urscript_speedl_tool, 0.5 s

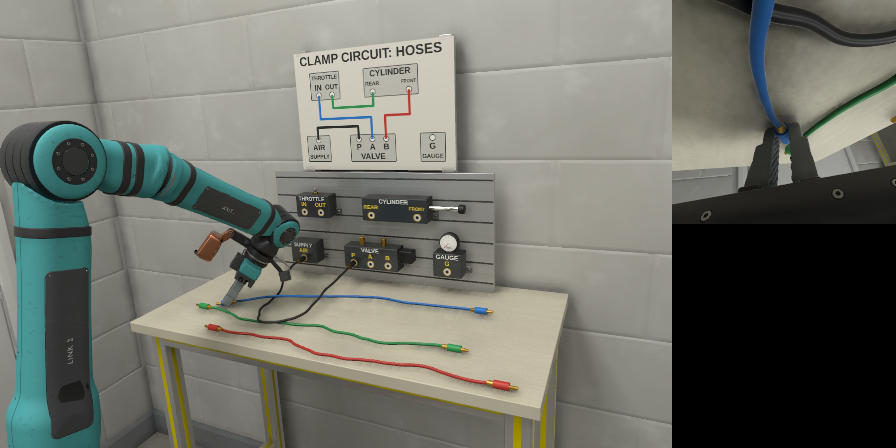R -303 483 1199, -62 78 -6, 8 -1 -100, 12. Camera 500, -2 25 97, 100 7 0

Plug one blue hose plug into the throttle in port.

speedl(in_tool([-0.050, -0.007, -0.086, 0.26, 0.33, 0.40]), a=5)
rq_move(254)
